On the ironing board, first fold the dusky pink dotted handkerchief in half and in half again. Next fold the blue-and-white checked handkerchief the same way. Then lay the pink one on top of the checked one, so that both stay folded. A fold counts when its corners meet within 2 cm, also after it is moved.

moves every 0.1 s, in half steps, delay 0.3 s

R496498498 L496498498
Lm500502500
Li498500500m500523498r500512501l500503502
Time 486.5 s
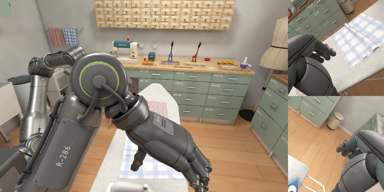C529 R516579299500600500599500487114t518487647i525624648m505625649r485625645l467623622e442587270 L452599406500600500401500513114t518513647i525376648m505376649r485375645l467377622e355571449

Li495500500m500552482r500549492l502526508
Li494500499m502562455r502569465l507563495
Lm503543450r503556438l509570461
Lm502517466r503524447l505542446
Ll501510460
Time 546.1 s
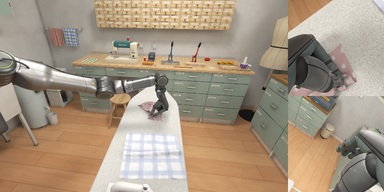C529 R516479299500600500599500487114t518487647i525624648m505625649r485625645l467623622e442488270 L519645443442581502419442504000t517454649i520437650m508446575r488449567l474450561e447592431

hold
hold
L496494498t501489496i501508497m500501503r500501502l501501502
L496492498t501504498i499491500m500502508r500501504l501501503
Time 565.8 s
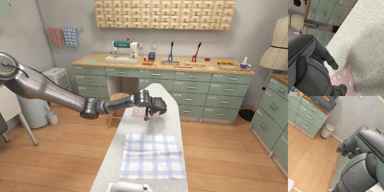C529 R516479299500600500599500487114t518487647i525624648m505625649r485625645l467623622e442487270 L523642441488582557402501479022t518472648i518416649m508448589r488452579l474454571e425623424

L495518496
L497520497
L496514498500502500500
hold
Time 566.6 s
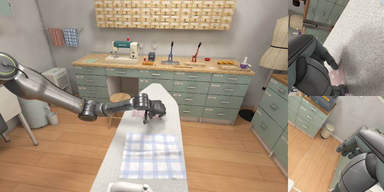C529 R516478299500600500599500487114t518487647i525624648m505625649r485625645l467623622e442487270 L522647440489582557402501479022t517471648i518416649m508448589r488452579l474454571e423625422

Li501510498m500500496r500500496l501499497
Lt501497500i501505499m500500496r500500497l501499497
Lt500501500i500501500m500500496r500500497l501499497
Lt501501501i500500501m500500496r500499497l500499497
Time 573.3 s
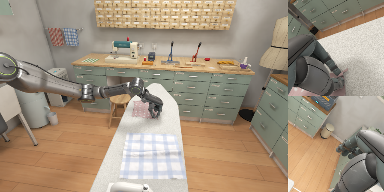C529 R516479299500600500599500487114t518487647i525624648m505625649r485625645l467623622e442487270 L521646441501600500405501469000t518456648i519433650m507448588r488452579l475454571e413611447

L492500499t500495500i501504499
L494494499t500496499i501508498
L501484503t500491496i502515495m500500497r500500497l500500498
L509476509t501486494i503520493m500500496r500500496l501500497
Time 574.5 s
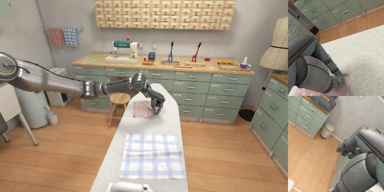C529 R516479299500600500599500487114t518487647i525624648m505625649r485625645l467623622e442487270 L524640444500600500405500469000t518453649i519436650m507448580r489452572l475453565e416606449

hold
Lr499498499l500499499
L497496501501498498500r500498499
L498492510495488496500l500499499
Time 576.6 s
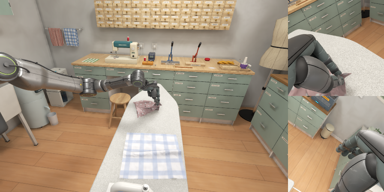C529 R516479299500600500599500487114t518487647i525624648m505625649r485625645l467623622e442487270 L526633461531595489459503409000t518453649i519437650m507447575r488449567l474450561e414603453

L496508524496450485500
L498510525496452485500
L499514526499458488500
L500518529500464491500
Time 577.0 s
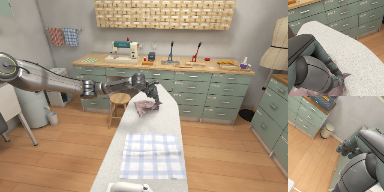C529 R516479299500600500599500487114t518487647i525624648m505625649r485625645l467623622e442487270 L526634466541591495485502401000t518453649i519437650m507447575r488449567l474450561e416606450

L501522531501468494500
L502524529501472494500
L502526529502472495500
L500526529503472493500
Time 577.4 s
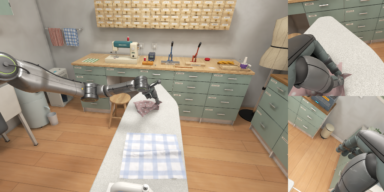C529 R516479299500600500599500487114t518487647i525624648m505625649r485625645l467623622e442487270 L527636471547588504508500400000t518453649i519437650m507447575r488449567l474450561e419608446

L500526529502472495500
L501524527501474494500
L500516520502482496500
L498508510502488496500
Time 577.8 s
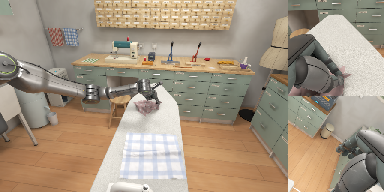C529 R516479299500600500599500487114t518487647i525624648m505625649r485625645l467623622e442487270 L528641476549586512524500403000t518453649i519437650m507447575r488449567l474450561e422610442

hold
L496498498501498498500
hold
hold
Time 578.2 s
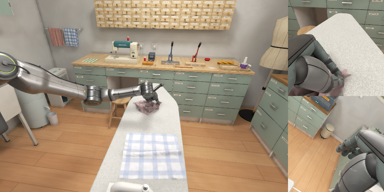C529 R516479299500600500599500487114t518487647i525624648m505625649r485625645l467623622e442487270 L528644480549585518534500406000t518453649i519437650m507447575r488449567l474450561e425610439

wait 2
L498494499t501485495i503516494m500500501r500500501
Lt501496498i501505498m500501505r500503503l501501502
L499492502t500507499i499492499m500502509r500501506l501502505
Lt500511499i498485500m500500507r500502507l501502506
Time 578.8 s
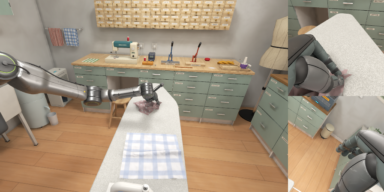C529 R516479299500600500599500487114t518487647i525624648m505625649r485625645l467623622e442487270 L528644480550585519535500406000t518453649i519437650m507447575r488449567l474450561e425610439

L499492502t500512500i498486500m500500504
L497492501t500506500i499494500m500500503r500500502
Lm500500503r500500502l500500502
L496490500m500500503r500500502
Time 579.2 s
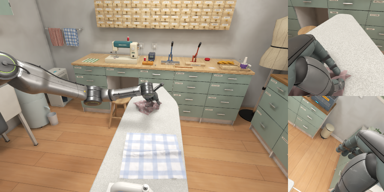C529 R516479299500600500599500487114t518487647i525624648m505625649r485625645l467623622e442487270 L528644481550585519535500406006t518461648i518427650m507448584r488452574l474452566e425610439

L495472498498506504500r500500502l500500502
L491452496499512508500r500500502l500500502
L485440489497518512500m500500501
L479440482500522515500l501501501
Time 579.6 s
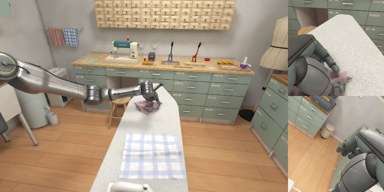C529 R516479299500600500599500487114t518487647i525624648m505625649r485625645l467623622e442487270 L528643481550585519535500406011t518465648i518424649m507448587r488452576l474453569e425610439

L481456479504526521500
L487472481509530524500r500500501
L491486481514534528500
L491494481516536529500
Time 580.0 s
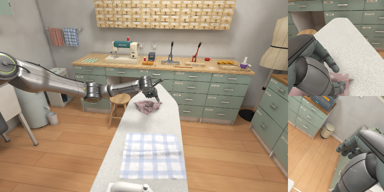C529 R516479299500600500599500487114t518487647i525624648m505625649r485625645l467623622e442487270 L526635479546588514526501404011t518465648i518424649m508448588r488452578l475453571e424606443

L488496477517538531500
L485498474518536530500
L485498474519536530500
L484500471518536530500
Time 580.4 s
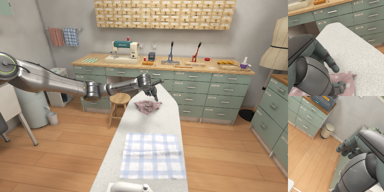C529 R516479299500600500599500487114t518487647i525624648m505625649r485625645l467623622e442487270 L524634476535593512508510401011t518465648i518424649m508448588r488452579l475454571e423606445

L484500471518536530500
L484502471518536530500
L484502471518536530500
L485502469517538531500
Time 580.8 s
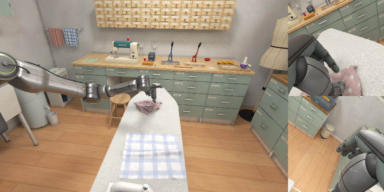C529 R516479299500600500599500487114t518487647i525624648m505625649r485625645l467623622e442487270 L522634472521596516486519403011t518465648i518424649m508448588r488452579l475454571e422608444

L485502469517538531500
L485502469519536530500
L484502471519536530500
L482502470518536530500
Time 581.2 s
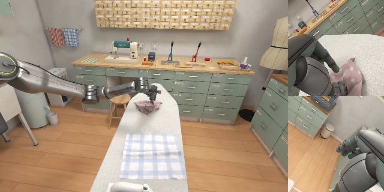C529 R516479299500600500599500487114t518487647i525624648m505625649r485625645l467623622e442487270 L519635468509597522464524410011t518465648i518424649m508448588r488452579l475454571e421610443

L482502470518536530500
L483504469518536530500
L483504469518536530500
L483504469517536531500
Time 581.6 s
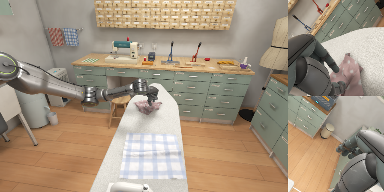C529 R516479299500600500599500487114t518487647i525624648m505625649r485625645l467623622e442487270 L517635464498595531443524422011t518465648i518424649m508448588r488452579l475454571e420613441

L483504469517536531500
L483504469517536531500
L483504469518538530500
L481504470518538530500
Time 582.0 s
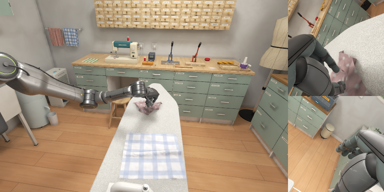C529 R516479299500600500599500487114t518487647i525624648m505625649r485625645l467623622e442487270 L514636460489591541425520437011t518465648i518424649m508448588r488452579l475454571e419616439

L481504470518536530500
L481504470518534530500
L484504473515530526500
L487502479511524520500
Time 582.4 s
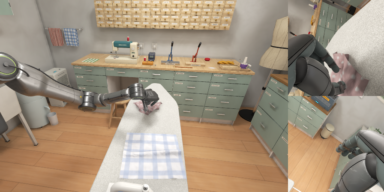C529 R516479299500600500599500487114t518487647i525624648m505625649r485625645l467623622e442487270 L512637456484584552412511455011t518465648i518424649m508448588r488452579l475454571e417619437

hold
L494498493504508506500
hold
hold
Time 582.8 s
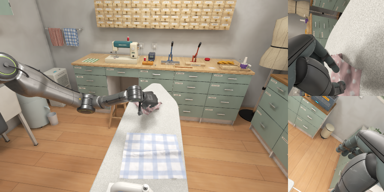C529 R516479299500600500599500487114t518487647i525624648m505625649r485625645l467623622e442487270 L509638453482578561405501470011t518465648i518424649m508448588r488452579l475454571e416621434

hold
hold
L499502497498488499500t500504501i500496500
L503506499499476497500t500507501i500493500
L505512498497464497500t500506500i500494500
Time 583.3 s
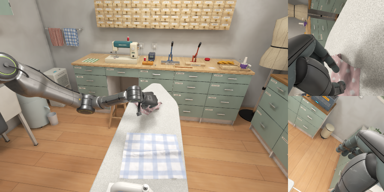C529 R516479299500600500599500487114t518487647i525624648m505625649r485625645l467623622e442487270 L509638452482576562404500472011t518465648i518424649m508448588r488452579l475454571e416622434

L507514499498458495500
L507514499498456495500
L504516500500456496500
L503516499499466497500
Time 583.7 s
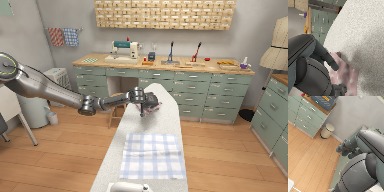C529 R516479299500600500599500487114t518487647i525624648m505625649r485625645l467623622e442487270 L509639452475577558408501460020t518471648i518418649m508448588r488452579l475454571e419622431

L501520498499476497500
L500524500
L498526499
L498518499
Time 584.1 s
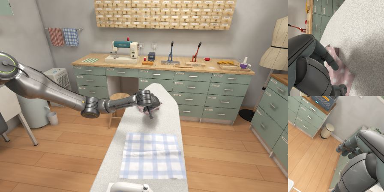C529 R516479299500600500599500487114t518487647i525624648m505625649r485625645l467623622e442487270 L510642452465579551419502441021t518471648i518417649m508448588r488452579l475454571e425622425

hold
hold
hold
L498500499
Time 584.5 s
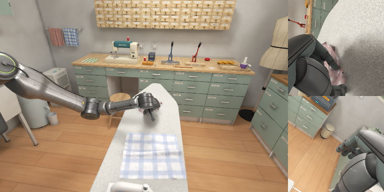C529 R516479299500600500599500487114t518487647i525624648m505625649r485625645l467623622e442487270 L510646452464579549421502438021t518471648i518417649m508448588r488452579l475454571e426622423

Lt501498500i500502500
L500500500t501495500i500505500
L501502503i500505500
L503502503t501495500i500505500
L503500503t501495500i500506500
L503500503i500506500
L503500503t502495500i501506500
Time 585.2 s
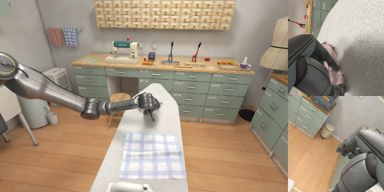C529 R516479299500600500599500487114t518487647i525624648m505625649r485625645l467623622e442487270 L510647452463579549421502438017t516469648i518421649m508448588r488452579l475454571e426622422

L502502505t502495500i501507500
L503502503t501495500i501507500
L503502503t501495500i501508499
L503502503t501495500i501508499
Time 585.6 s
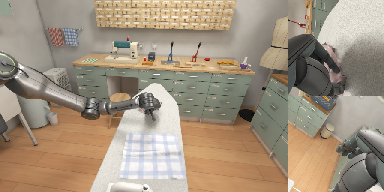C529 R516479299500600500599500487114t518487647i525624648m505625649r485625645l467623622e442487270 L511647453464579550421502438010t516465648i518426650m508448588r488452579l475454571e427622422

L503502503t501495500i501508499
L503502503t501495500i501508499
L503502503t500495500i501507498
L503502503t500494500i501506498
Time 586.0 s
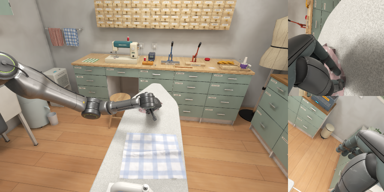C529 R516479299500600500599500487114t518487647i525624648m505625649r485625645l467623622e442487270 L512646454464579550421503438001t517459648i519433650m508448588r488452579l475454571e428621422

Lt501494499
Lt502491499
L497496501t502490499
L497490503i500501500
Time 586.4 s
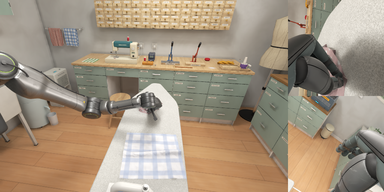C529 R516479299500600500599500487114t518487647i525624648m505625649r485625645l467623622e442487270 L513647455464579549421502438000t516456649i520442648m508448588r488452579l475454571e429621422

L496478509t503489497i501506498m500500499r500500499
L496464518t503485495i502512496m500500496r500500496l500500497
L497452523t503488496i502510497l501500497
L496450524t502489496i501509497m500500496r500500496l501499497
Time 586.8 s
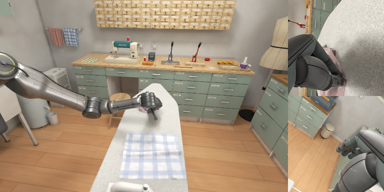C529 R516479299500600500599500487114t518487647i525624648m505625649r485625645l467623622e442487270 L514647455463579549421502438000t516454650i520441649m507448588r488452579l475454571e429620423

L495462517t502488496i501510496m500500496r500500497l501499497
Lt503487496i502511496m500500496r500500497l500500497
Lt502496499i500499500m500500496r500500497l500500497
L498494499t503490497i501505498m500500498r499499498l500499498
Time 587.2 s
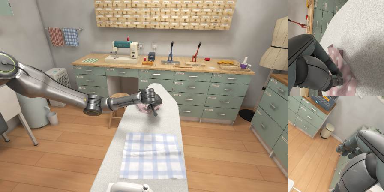C529 R516479300500600500599500487114t518487647i525624648m505625649r485625645l467623622e442487270 L513641458464579549421502438000t516453649i520441649m508448584r488452575l475453567e429618426

Lt502489497i501507498m500499500l500499500
Lt502489496i501509497m500499498r500499498l500499499
Lt502495499i501504499r500499498
Lt502497498i501503499m500501502r500500501l500500501
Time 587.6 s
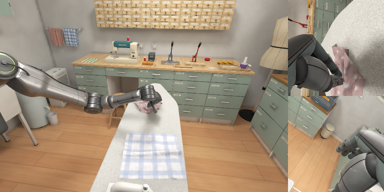C529 R516479299500600500599500487114t518487647i525624648m505625649r485625645l467623622e442487270 L513639460464579549421502438000t516452649i520438649m508448579r488452571l475452564e429616428

Li501502499m500501505r500500504l501501503
Lt501498499i499500500m500501506r500501505l501501504
Li499498500m500500505r500501505l501501504
Lt501495499i500499500m500500504l500501503
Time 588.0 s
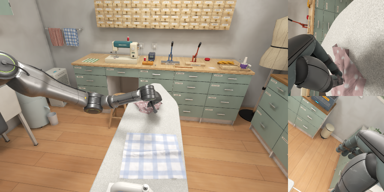C529 R516479299500600500599500487114t518487647i525624648m505625649r485625645l467623622e442487270 L513639460464579549421502438000t516453649i520439649m508448580r488451571l474452564e429616428

Lt502495498i501501499m500500501
Lt501497499i500498501m500500501
Lm500500501r500500501l500500501
Lt501495499i500498500
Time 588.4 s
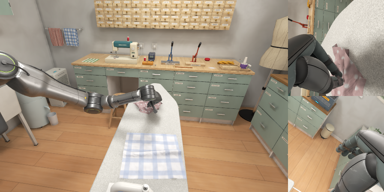C529 R516479299500600500599500487114t518487647i525624648m505625649r485625645l467623622e442487270 L513639460464579549421502438000t516454649i520440649m508448586r488452576l475453569e429616428

Lt501494498i500502499m500500499r500500499l501500500
Li500501499m500500498l501500499
Lt501497499i500498500m500500499
Lt501496499m500500501r500500501
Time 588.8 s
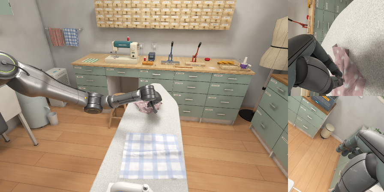C529 R516479299500600500599500487114t518487647i525624648m505625649r485625645l467623622e442487270 L513639460464579549421502438000t517453648i521440649m508448587r488452577l474453570e429616428

Ll500500501
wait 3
Lt501496499
hold
hold
Li500497501
hold
Li500498500
Lt501495498i500501499m500500499r500500499l500500499
Lm500500498r500499497l500499498
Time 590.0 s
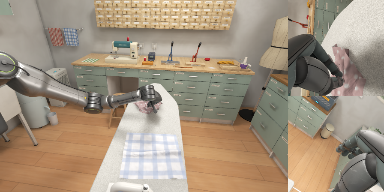C529 R516479299500600500599500487114t518487647i525624648m505625649r485625645l467623622e442487270 L513639460464579549421502438000t516454648i521439649m508448587r488452577l475453570e429616428

Lt501497499i500498500r500499498
Lt501496499l501500500
hold
hold
hold
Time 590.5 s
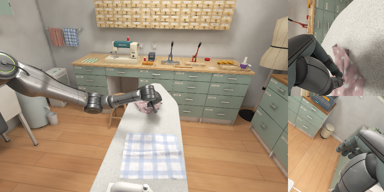C529 R516479299500600500599500487114t518487647i525624648m505625649r485625645l467623622e442487270 L513639460464579549421502438000t516454648i521441649m508448585r488451575l475453569e429616428

hold
Lt501496498
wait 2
Lt501495499i500499500m500500499r500500499l500500499
L496498498496502498500t501497499i501497500
L493498497486506492500t501505500i499485503m500500501r500500501l500500501
L489500495475512487500t500516500i498478502m500500504r500500502l500500502
L484500493467516481500t500519500i497476501m500500504r500500502l500500502
L481502494461518479500t500513500i497482499r500500502l500500502
L479500493458520477500t501505500i499493498
L482502492456520476500i499499499r500501502
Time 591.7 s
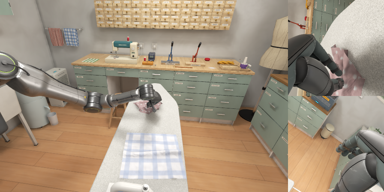C529 R516479299500600500599500487114t518487647i525624648m505625649r485625645l467623622e442487270 L513639459467582546420502440004t517460647i521430652m508448586r489451576l475453569e427616431

L482502492456520476500t500499500
L482504492456520476500
L483504495457520474500
L483506495460518478500t500499500
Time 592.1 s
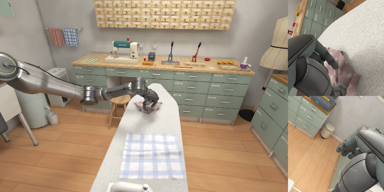C529 R516479300500600500599500487114t518487647i525624648m505625649r485625645l467623622e442487270 L511640458482593531414500449024t517473648i518415650m508448588r489452578l474453571e417612444

L485508494467514481500
L489514495477508488500
L493524495
L495524498
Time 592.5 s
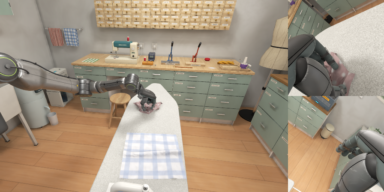C529 R516479299500600500599500487114t518487647i525624648m505625649r485625645l467623622e442487270 L510642456496599511409501458023t517472647i518415650m508448588r489452579l474453571e404605457

L497518497
Li500501500
Li500502500
L496500498t501498500i500504499r500500499
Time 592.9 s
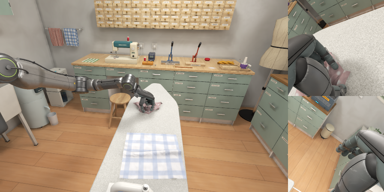C529 R516479299500600500599500487114t518487647i525624648m505625649r485625645l467623622e442487270 L509645455501600501408502461022t517471647i518415650m508448588r489453579l474453571e399603460

Lt501493499i501510498m500500497r500499497l501500498
L496500498500502500500t501488498i501514497m500500496r500500496l501500497
Lt501489498i501511498m500500496r500500496
L498498499t500506501i499493501m500500503r499500503l500500502
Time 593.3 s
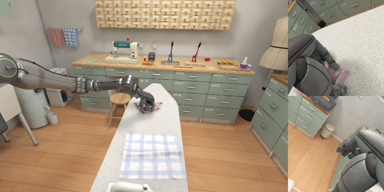C529 R516479299500600500599500487114t518487647i525624648m505625649r485625645l467623622e442487270 L509646455502600501408502461021t517471647i518416650m508448588r489452579l474453571e399604460

Lt499511502m500500503r499500502l500500502
Lt499513503r500500503l500500502
Lt499509502m500500501
Lt500507501
